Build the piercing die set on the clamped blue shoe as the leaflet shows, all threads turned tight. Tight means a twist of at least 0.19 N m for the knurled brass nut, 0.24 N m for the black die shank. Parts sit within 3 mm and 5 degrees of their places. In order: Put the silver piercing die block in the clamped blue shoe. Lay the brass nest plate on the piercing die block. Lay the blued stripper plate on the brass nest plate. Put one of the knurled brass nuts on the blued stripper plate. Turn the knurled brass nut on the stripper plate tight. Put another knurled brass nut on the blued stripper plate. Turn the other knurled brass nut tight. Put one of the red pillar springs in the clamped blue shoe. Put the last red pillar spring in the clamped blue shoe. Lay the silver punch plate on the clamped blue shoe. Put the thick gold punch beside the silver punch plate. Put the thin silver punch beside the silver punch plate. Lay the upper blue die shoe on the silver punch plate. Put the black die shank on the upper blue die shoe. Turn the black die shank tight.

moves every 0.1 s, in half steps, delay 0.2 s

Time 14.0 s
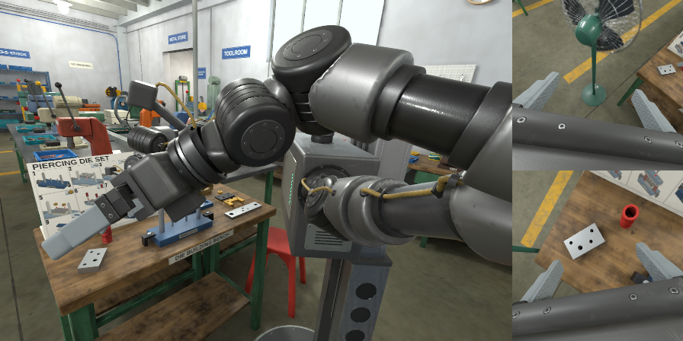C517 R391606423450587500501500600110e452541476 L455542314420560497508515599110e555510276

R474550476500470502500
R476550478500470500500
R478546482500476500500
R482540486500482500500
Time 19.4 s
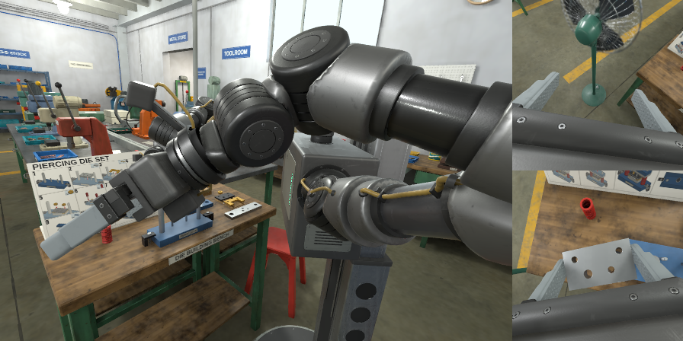C517 R408595436453587519537500593094e457520477 L455542314420560497508515599110e555510276

R566476546500538498500e528444494
R560486540502536498500e522460494
R544500530502526500500e514476492
R530510518500518500500e508488492
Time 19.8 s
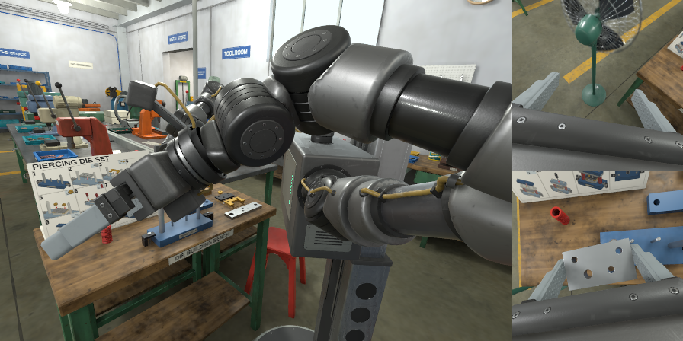C517 R422589445461587531562500579094e464505477 L455541314420560497508515599110e555510276

R516514510e506494492
R508510504e506494492
R504504502e504496492
Re502496494
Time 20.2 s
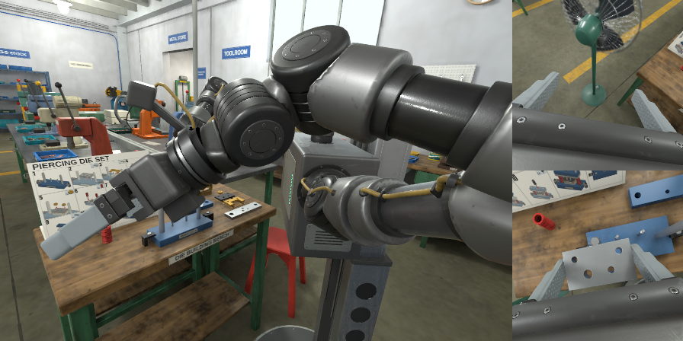C517 R425592448463587534568500573094e464504476 L455542314420560497508515599110e555510276

hold
hold
R502498504e504494498
R504498510e508488500
R508494524e514476508
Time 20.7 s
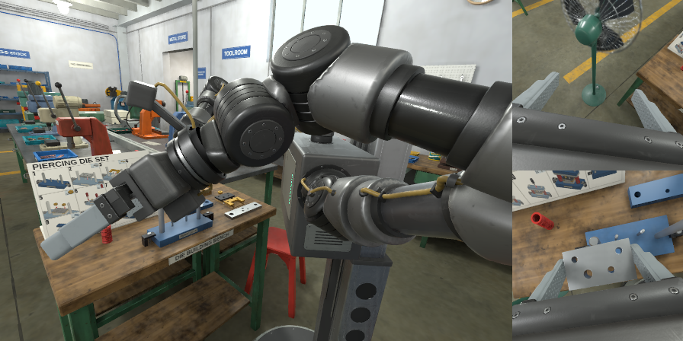C517 R426593448463587534568500574094e465503475 L455542314420560497508515599110e555510276

R514488538e520464518
R520478558500502500500e526454536
R522474574e524458554
R522498574e510482558
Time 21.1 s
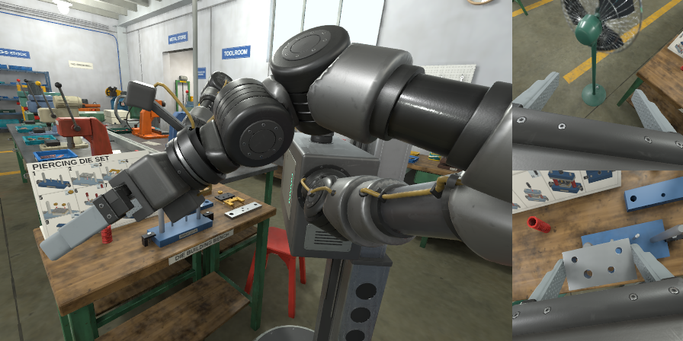C517 R427592455463587534568500573094e468497479 L455542314420560497508515599110e555510276

R518532562e490512544
R512570540e472540520
R506582522502502500500e464554502
R506580508e464556490
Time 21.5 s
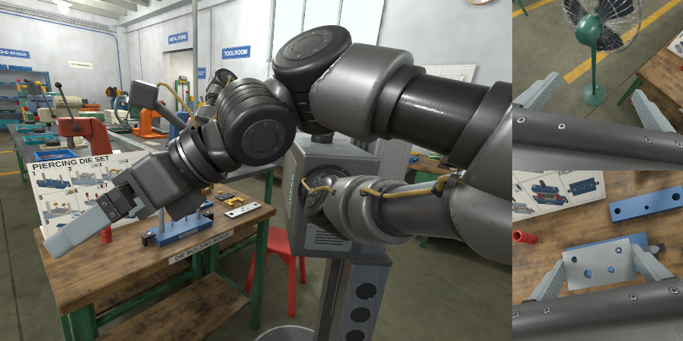C517 R430597467463587534568500573094e467498489 L455541315420560497508515599110e555510276

R506562502e472546488
R504540500e482532492
R504522500e492518494
R502508500e498506498
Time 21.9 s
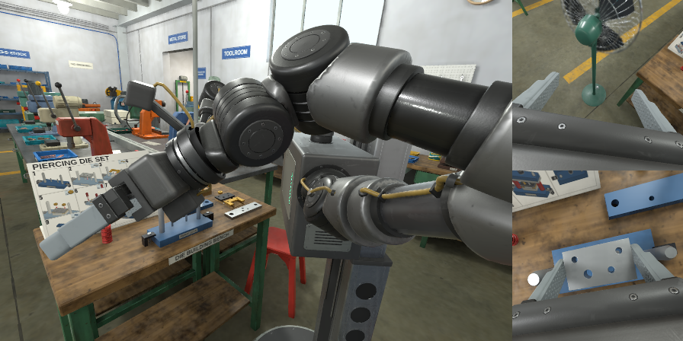C517 R431610469464586535569500572094e462506487 L455542314420560497508515599110e555510276

Re500498498
hold
hold
hold
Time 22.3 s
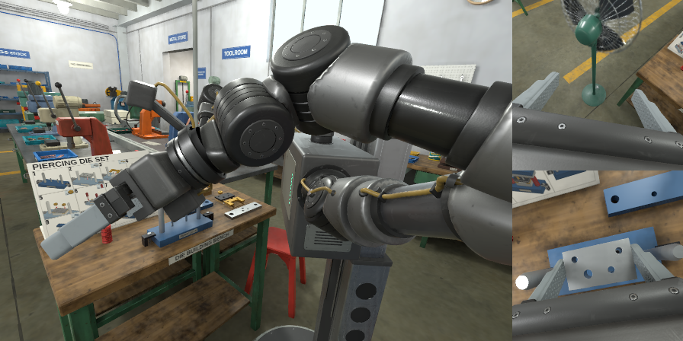C517 R431613469464586535569500572094e460509486 L455542314420560497508515599110e555510276

R502496500
R502498500
R502502500
R502504500
R502504498498500500500
R502502498
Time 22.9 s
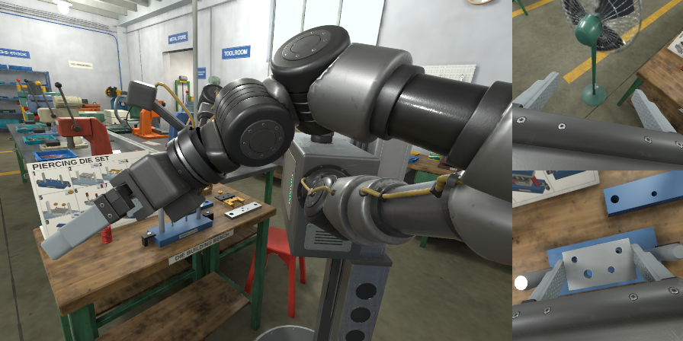C517 R431613469464586535569500572094e460510486 L455542314420560497508515599110e555510276

R502502498
R502502500
R502504500
R502502500
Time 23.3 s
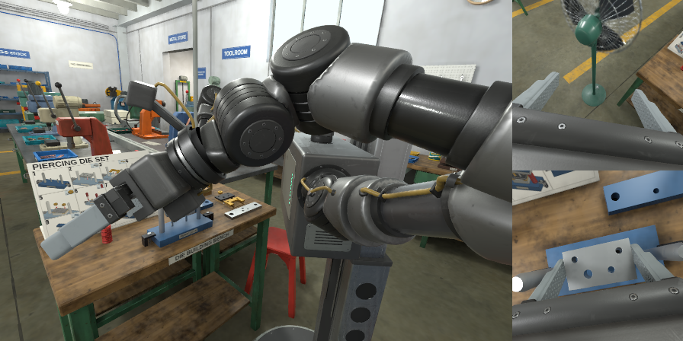C517 R431615469464587534569500572094e460511487 L455542315420560497508515599110e555510276

R502504500
R502504498
R502506498
R502504498
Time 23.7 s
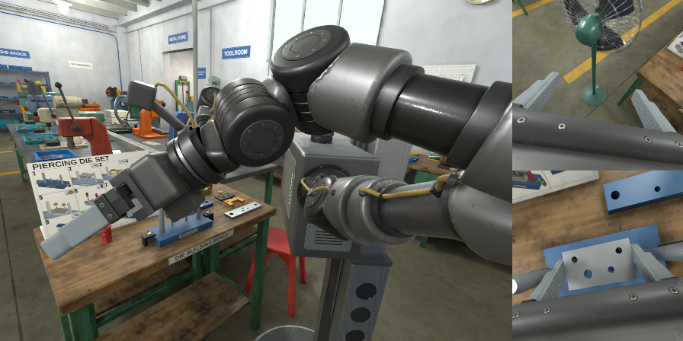C517 R431616469464587534569500572094e459512486 L455542314420560497508515599110e555510276

R502504500
R502504500
R502504500
R500506500
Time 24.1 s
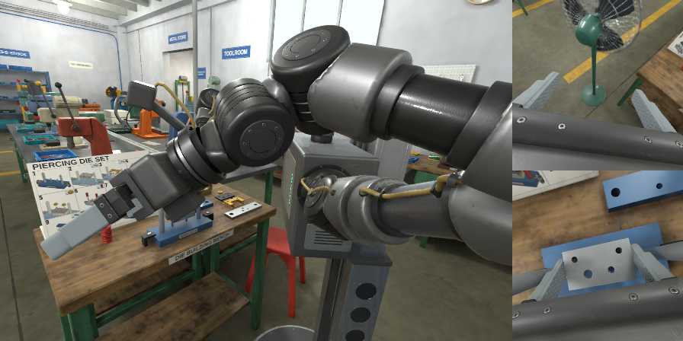C517 R431619469464587534569500572094e458514486 L455542314420560497508515599110e555510276

R500506500
R502508500
R502508500
R502508500
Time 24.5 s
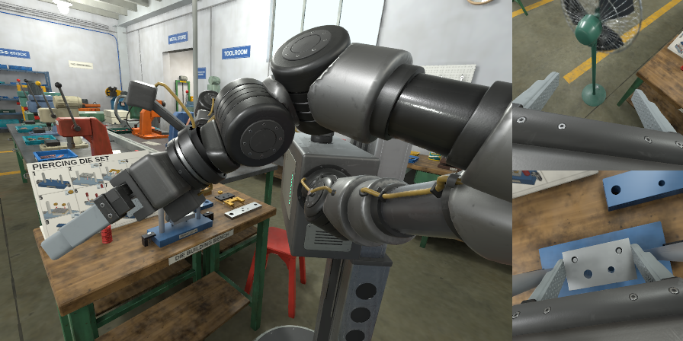C517 R431621469464587534569500572094e457516485 L455542314420560497508515599110e555510276

R502508498
R502508498
R502508498e498508494
R502506500e500504492
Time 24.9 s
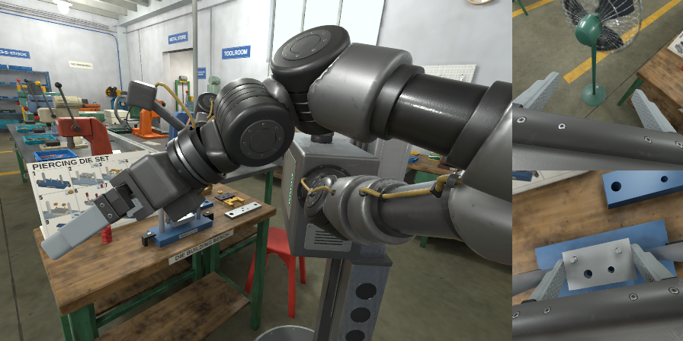C517 R431623469464587534569500572094e456518485 L455542315420560497508515599110e555510276

R502506500e500502494
R502506500e498506494
R502508500e498506496
R502506500
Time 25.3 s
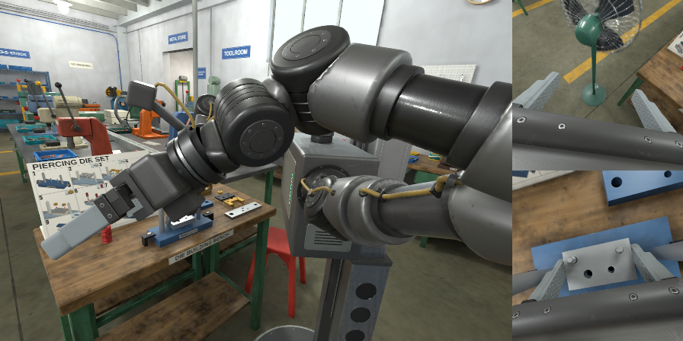C517 R431625469464587534569500572094e456519484 L455542315420560497508515599110e555510276

R502502500
R502500498
R502502498
hold
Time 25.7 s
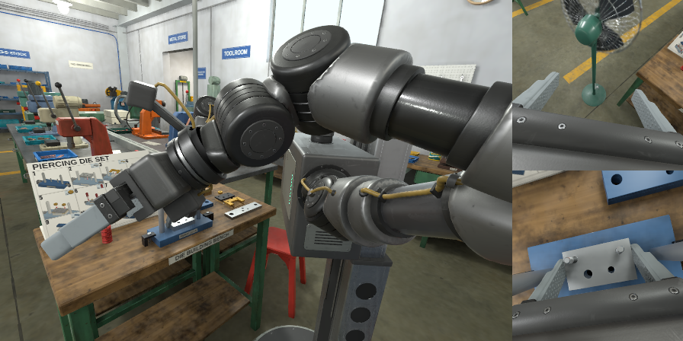C517 R431627469464587535569500572094e456520483 L455542314420560497508515599110e555510276

hold
R500502500500500500510
R500500500500500500507
R500498500
hold
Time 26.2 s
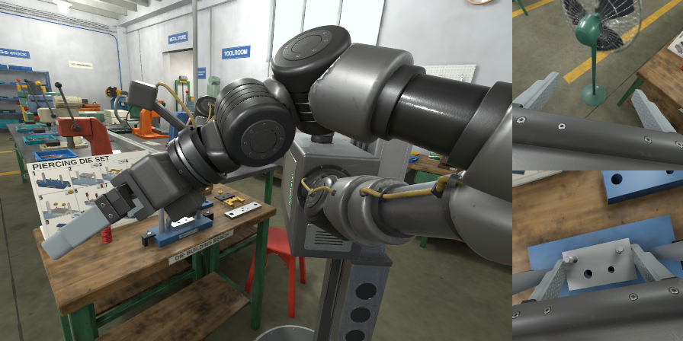C517 R431627469464587534569500572094e456520483 L455542314420560497508515599110e555510276

hold
hold
hold
hold
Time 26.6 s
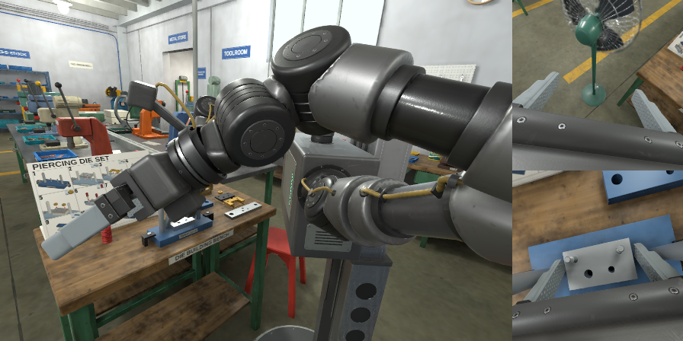C517 R431627469464587534569500572101e456520483 L455542314420560497508515599110e555510276

hold
R500496500 L500496500
R500488500e500488502 L500486500e500488500
R500474500e500474500 L500472500e500474500
R502460502e500460502 L500460502e500460500
R502448502e502448502 L502448502e502450502
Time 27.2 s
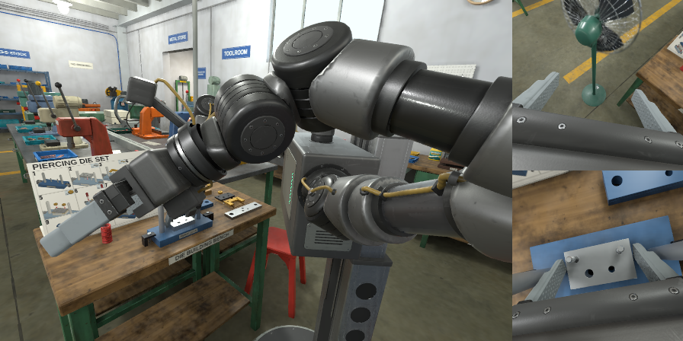C517 R431625469464587534569500572101e456519484 L455540314420560497508515599110e555509276

R500442500e502444504 L502442500e504446504
R500448500e502448502 L500446500e502450502
R500454500e500454502 L500454500e500456500
R500456502e500456500 L500456502e500456500
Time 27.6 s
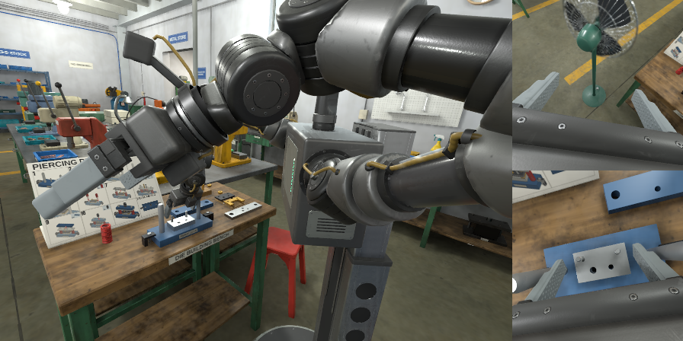C517 R431614469464587534569500572101e456508484 L455529314420560497508515599110e556498277

R500458500e500456500 L500458500e500456498
R502454502e500454500 L500454502e500454500
R502456500e500456500 L500458500e498456498
R500454500e500454500 L500454500e500454500
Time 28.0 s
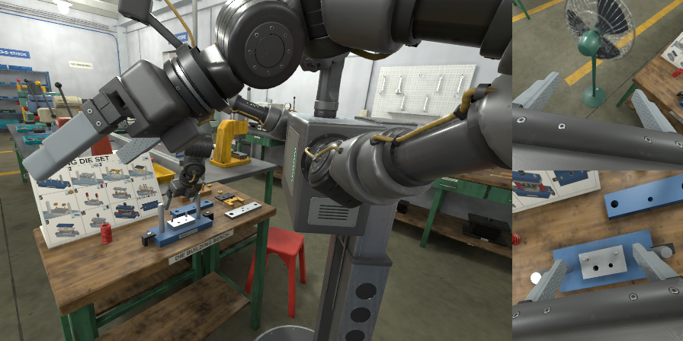C517 R431606469464587534569500572101e456501484 L455521314420560497508515599110e556491277

R500456500e500456500 L500456500e500456498
R500456500e500456500 L500454500e500456500
R500456500e500456500 L500456502e500456500
R500460500e498460500 L500460502e498458498
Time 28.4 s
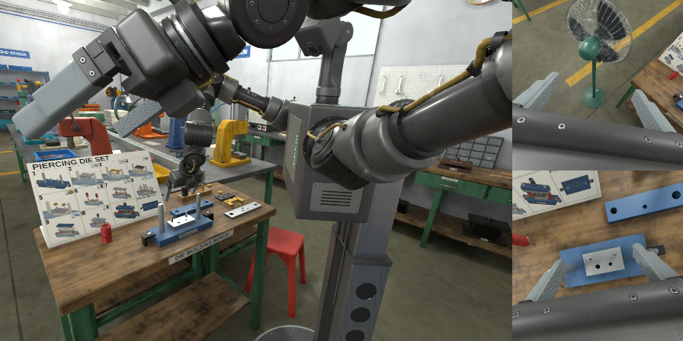C517 R431597469464587534569500572101e456492484 L455512314420560497508515599110e556482277

R500470502e496466498 L500470502e496464496
R500484502 L500484500e496480494
R500496500
hold
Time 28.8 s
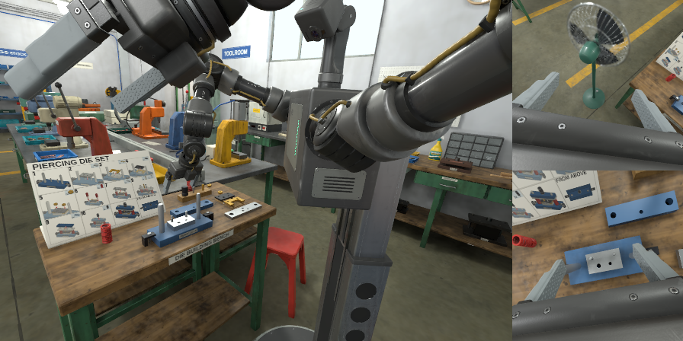C517 R431591469464587534569500572101e456485484 L455505315420560497508515599110e555474277

hold
hold
hold
R504500506
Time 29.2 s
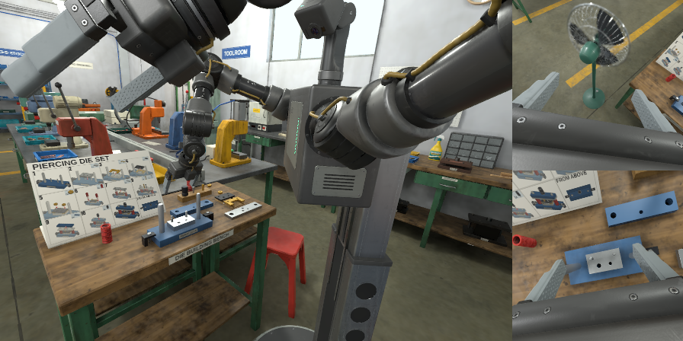C517 R431590469464587534569500572101e456484483 L455505314420560497508515599110e555474276

R510502514500500500509
R520506528
R528510542
R532514564498500498500
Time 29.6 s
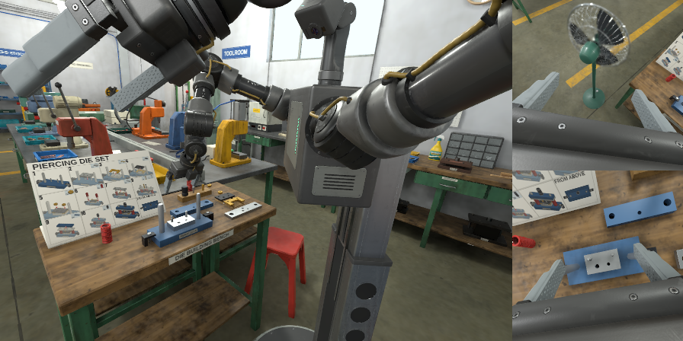C517 R432591470464587534569500573110e456484484 L455505314420560497508515599110e555474276

R534516580
R530520596498500496500e502518602
R527522604496500496500e507532624
R523524610496500496500
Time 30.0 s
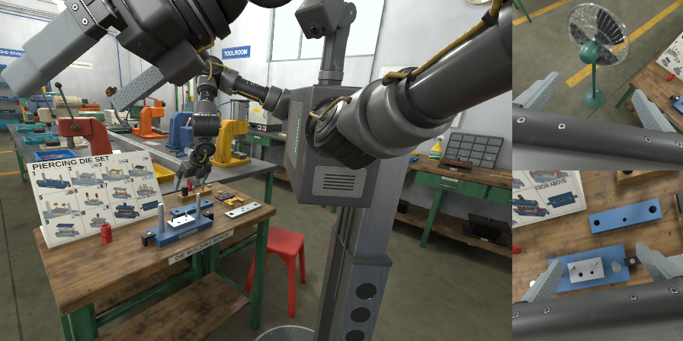C517 R438593483464587533569500573110e455485494 L455505314420560497508515599110e555474276

R523524610496500496500e531536646
R527526606496500496500e543542646
R533526604496500496500e555544642
R548528598496498494500e569550642
